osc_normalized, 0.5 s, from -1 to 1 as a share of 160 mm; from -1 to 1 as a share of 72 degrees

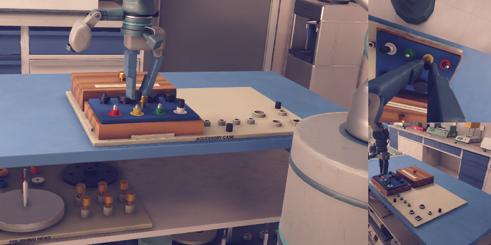R 285 492 102, -1 0 -100, -39 92 0, 15. Base. Camera -906 343 455, 94 2 -33, 5 -100 8

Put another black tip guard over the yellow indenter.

[0.002, 0.001, -0.015, -0.001, -0.004, 0.000, 0.74, 0.000, 0.000, 0.000]
